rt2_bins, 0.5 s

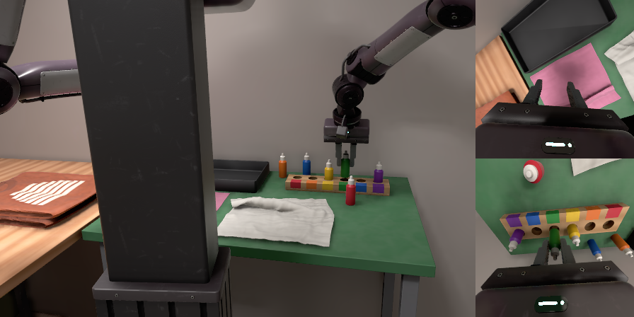R 493 -328 78, 31 -5 -95, 18 98 1, 22. L 412 125 145, 34 0 -94, -67 -71 -24, 50. Base. Camera -594 -161 416, 95 11 -29, 10 -99 -4

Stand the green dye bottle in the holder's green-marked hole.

0 128 129 111 128 128 128 217 128 128 128 128 128 128 139 128 128 128
